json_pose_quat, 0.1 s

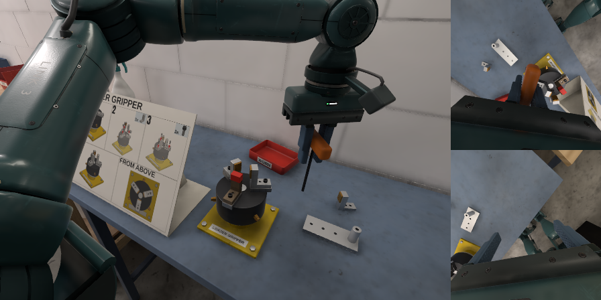R 346 -186 216, 0 -1 -100, -63 -77 0, 110. L 459 94 243, 0 -2 -100, -61 79 -2, 18. Base. Head 33 33. Camera 104 48 467, 70 45 -55, 54 -84 0
{"right": {"position": [0.346, -0.186, 0.216], "rotation": [0.003, 0.942, -0.336, 0.003], "gripper": 0.110}, "left": {"position": [0.459, 0.094, 0.243], "rotation": [0.002, 0.322, -0.947, 0.010], "gripper": 0.018}, "base": [0.000, 0.000, 0.000], "head": [0.573, 0.583]}

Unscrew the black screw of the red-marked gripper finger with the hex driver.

{"right": {"rotation": [0.004, 0.942, -0.336, 0.004]}, "left": {"position": [0.435, 0.139, 0.263], "rotation": [0.000, 0.151, -0.989, 0.006], "gripper": 0.000}}
